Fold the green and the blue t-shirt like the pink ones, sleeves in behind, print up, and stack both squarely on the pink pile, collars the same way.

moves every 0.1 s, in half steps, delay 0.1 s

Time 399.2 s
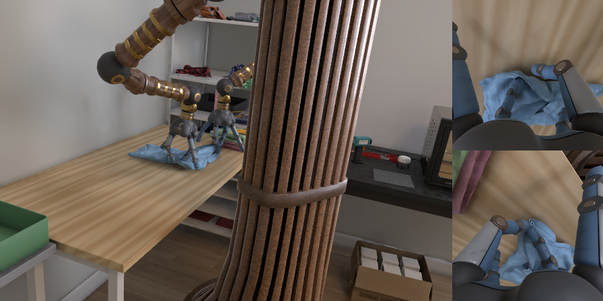C519 R502650709499600500457500410000t500490675i629500671m500510673r385500677e584518730 L458653656486598489422482440030t500525679i645500659m500475678r362500664e407551585

hold
hold
L500492498502496500500r495500496
L500484498504490498500r495500496
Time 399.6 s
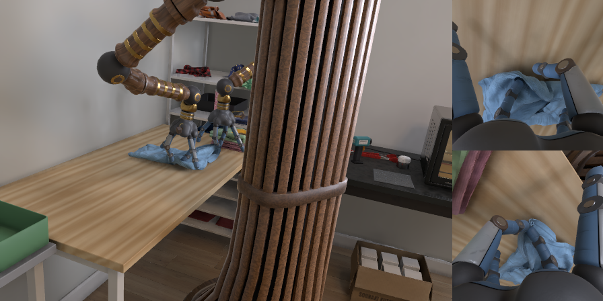C519 R502650709499600500457500410000t500490675i629500671m500510673r385500677e584518730 L458653656486598489422482440035t500527679i645500659m500473679r359500662e407551585

L500482498506488496500r496500496
L502482498506488496500
L502482498506486496500r497500497
L504480498506484496500r497500497
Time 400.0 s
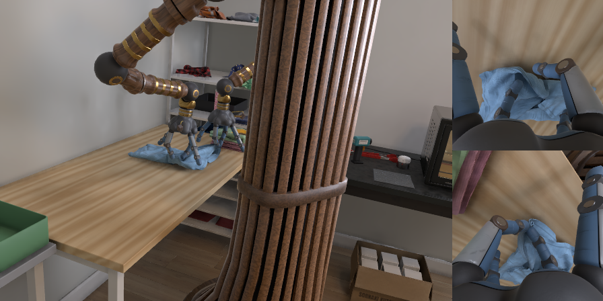C519 R502650709499600500457500410000t500490675i629500671m500510673r385500677e584518730 L458649656489599492428487432035t500527679i645500659m500472679r358500661e406552581

L506482498508484496500r497500497
L510484498508484496500r497500497
L514486496506482496500r497500497
L518488496506482496500r497500497
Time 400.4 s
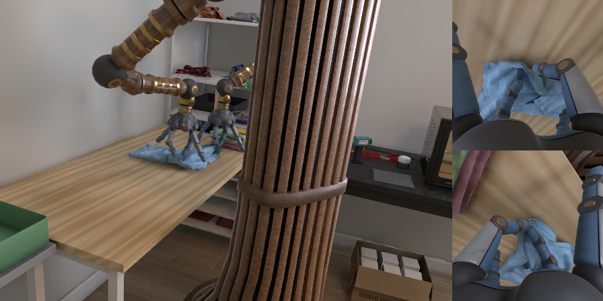C519 R502650709499600500457500410000t500490675i629500671m500510673r385500677e584518730 L459646656493600497437493423035t500527679i645500659m500472679r359500662e406553575

L520492498508482496500
L524496498508482494500r497500497
L526498498508482494500r497500497
L526500498508482496500r497500497
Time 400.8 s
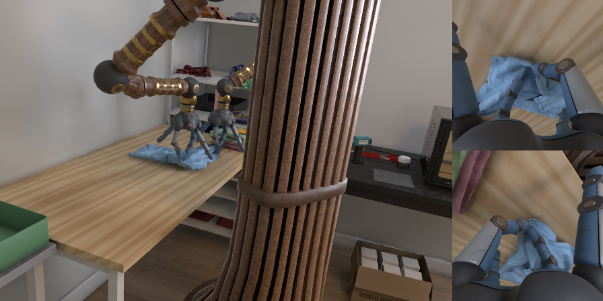C519 R502650709499600500457500410000t500490675i629500671m500510673r385500677e584518730 L464644656497600501448500414035t500527679i645500659m500472679r360500663e409557570

L526502498508482496500r493500494
L526504498508482496500
L524506498508482496500r493500494
L520508500508484496500
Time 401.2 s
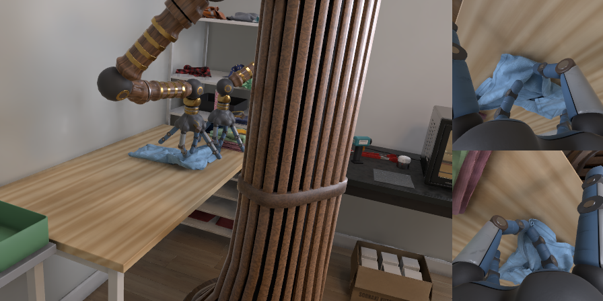C519 R502650709499600500457500410000t500490675i629500671m500510673r385500677e584518730 L470645656500600507461507408035t500527679i645500659m500472679r356500659e413561565

L520508500508484496500
L518508500506484496500
L516506502506486496500
L514506500506488496500
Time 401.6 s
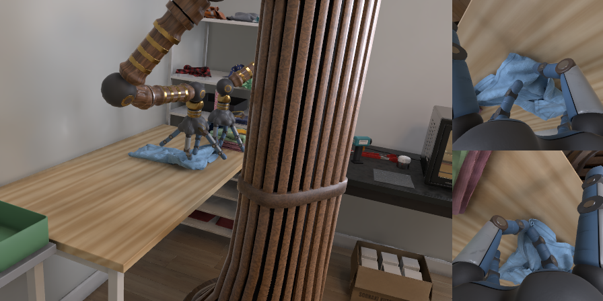C519 R502650709499600500457500410000t500490675i629500671m500510673r385500677e584518730 L474647657502599513473513405035t500527679i645500659m500472679r354500658e418565560

L512506500506488496500
L512506500506490496500
L506504500502494498500
L502500498500498500500
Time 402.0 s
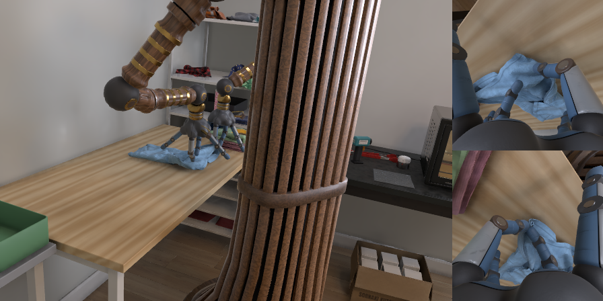C519 R502650709499600500457500410000t500490675i629500671m500510673r385500677e584518730 L476649658503599517481517403035t500527679i645500659m500472679r354500658e421567557

hold
hold
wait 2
L504504496500496500500t500498500m500502500
L506508496500494500500t500498499m500503499
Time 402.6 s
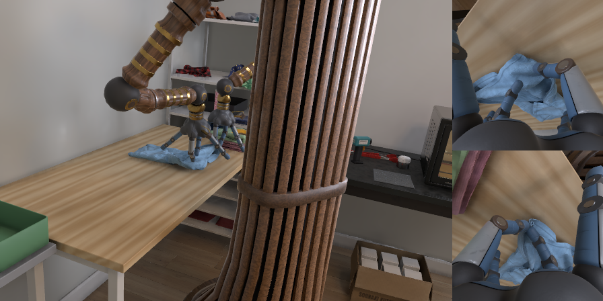C519 R502650709499600500457500410000t500490675i629500671m500510673r385500677e584518730 L476649658503599516482517403035t500527679i645500659m500472679r354500658e421567557

L508510494498492500500t500491496i498500501m500513494r503500502
L508510494498490500500t500499500i501500499m500501500r500500499
L508510494498490500500t500494498i499500500m500509496r501500501
L508512494498488502500t500503503i504500496m500495504r497500498
